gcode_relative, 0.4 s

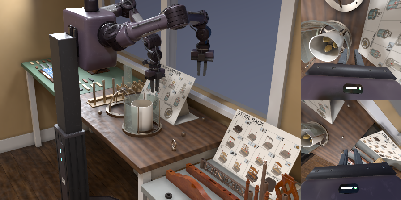R 499 -334 367, 0 0 -100, 68 -73 0, 18. L 397 -55 208, 0 0 -100, 100 5 0, 22. Base. Camera -740 -1761 990, 50 78 -38, 84 -54 0

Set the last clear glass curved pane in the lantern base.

T1 G91 G1 X0.5 Y0.8 Z0.0
T2 G91 G1 X25.5 Y88.7 Z3.2 A-0.1 B-0.1 C-0.8 S21.8
